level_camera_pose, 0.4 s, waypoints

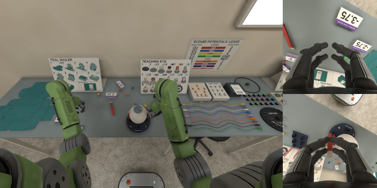R 86 586 348, -6 99 15, -89 1 -45, 0, tips 19 -7 146, 18 7 146, -18 14 146, -18 -14 146. L -429 661 411, -4 99 11, -94 0 -35, 9, tips 18 12 147, 18 -13 147, -18 -13 147, -18 12 147. Base. Head 0 50. Camera 787, 0 77 64, 100 0 0
R522646337494599515411501455000t500500500i500500500m500500500r500500500 L393665353496599511406500465009t500500500i500500500m500500500r500500500 B500500500 E500500

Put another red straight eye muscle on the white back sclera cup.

R498651322500599517400500498000t500502499i500497499m500495498r500505498 L393665353496599512406500465009m500499500 E499500
